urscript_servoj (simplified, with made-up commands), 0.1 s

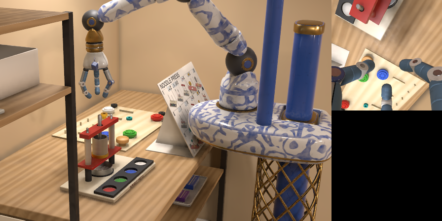R joints -37 35 -15 83 11 65 23, 515 240 241, -4 0 -100, 100 -6 -4, 45, tips 0 -30 146, 27 16 147, -26 15 147. Torso joints 593. Base. Camera -262 1713 725, 32 -90 -31, -94 -34 3
servoj([-0.6531, 0.6141, -0.2640, 1.4549, 0.1872, 1.1346, 0.4077])
rq_move(175)
set_thumb([0.000, -0.030, 0.146])
set_index([0.027, 0.016, 0.147])
set_middle([-0.026, 0.015, 0.147])
set_torso([0.593])
set_base([0.000, 0.000, 0.0000])

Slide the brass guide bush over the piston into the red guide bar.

servoj([-0.5613, 0.6459, -0.2663, 1.4680, 0.1920, 1.0917, 0.3092])
rq_move(187)
set_thumb([0.000, -0.029, 0.146])
set_index([0.026, 0.015, 0.147])
set_middle([-0.024, 0.014, 0.146])
